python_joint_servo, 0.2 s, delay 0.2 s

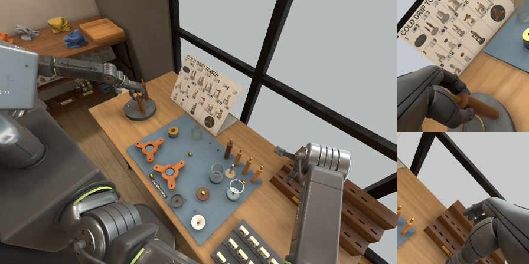R joints 133 80 -122 98 -93 65 -162, 520 -441 335, 0 0 -100, 100 0 0, 81, tips 13 -10 103, 18 89 104, 3 90 105, -11 90 102, -24 88 86. L joints 106 77 -124 110 72 -38 23, 498 345 148, -2 2 -100, -95 30 3, 18, tips 12 -25 104, 20 -56 105, 5 -56 105, -8 -34 49, -18 -34 44. Torso joints 755. Base. Camera 126 -377 820, 48 39 -78, 66 -75 3
right.servo_j([2.324, 1.395, -2.121, 1.706, -1.615, 1.128, -2.826])
right.gripper.move(0.081)
right.move_thumb(0.013, -0.010, 0.103)
right.move_index(0.018, 0.089, 0.104)
right.move_middle(0.003, 0.090, 0.105)
right.move_ring(-0.011, 0.090, 0.102)
right.move_little(-0.024, 0.088, 0.086)
left.servo_j([1.850, 1.346, -2.172, 1.918, 1.254, -0.657, 0.410])
left.gripper.move(0.018)
left.move_thumb(0.012, -0.025, 0.104)
left.move_index(0.020, -0.056, 0.105)
left.move_middle(0.005, -0.056, 0.105)
left.move_ring(-0.008, -0.034, 0.049)
left.move_little(-0.018, -0.034, 0.044)
torso.move(0.755)
base.move(0.000, 0.000, 0.000)

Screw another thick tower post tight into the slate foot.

right.servo_j([2.325, 1.396, -2.121, 1.709, -1.617, 1.130, -2.824])
left.servo_j([1.671, 1.226, -1.982, 1.535, 2.230, -0.925, -1.179])
left.gripper.move(0.003)
left.move_thumb(0.015, -0.041, 0.098)
left.move_index(0.019, -0.047, 0.102)
left.move_middle(0.005, -0.045, 0.101)
left.move_ring(-0.008, -0.035, 0.048)
base.move(0.000, 0.000, 0.001)
